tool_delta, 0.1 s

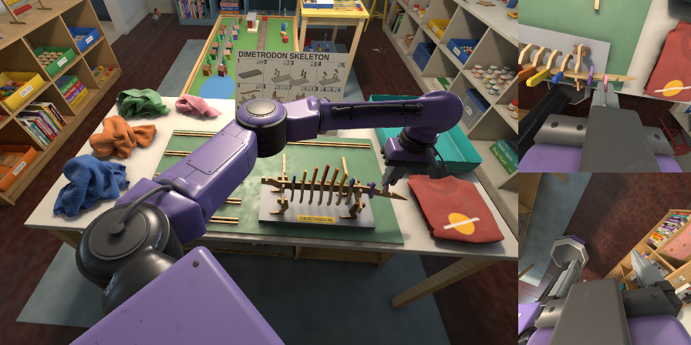R 654 293 -247, 0 100 0, 68 0 -74, 94. L 338 497 392, -1 100 0, 100 1 -7, 5. Base. Head 47 50. Camera 672, 0 77 64, 100 0 0

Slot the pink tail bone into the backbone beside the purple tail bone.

R500500500500500500500 L501499502500500500495 E500500
